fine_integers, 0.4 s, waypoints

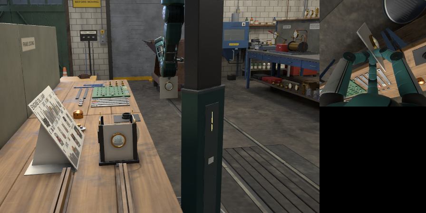R 371 -279 207, 0 0 -100, 13 99 0, 0, tips 0 -5 150, 9 5 152, -5 3 150. Base. Camera -1066 1309 517, 67 -70 -23, -72 -69 -1
37132,-27921,20658,2046,31340,52,0,0,-544,14980,889,513,15159,-539,311,15041,0,0,0

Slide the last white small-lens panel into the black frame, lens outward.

38891,-25205,21205,536,31398,55,3802,0,2052,13125,-2530,-1497,12012,2696,-1530,11925,0,0,-7
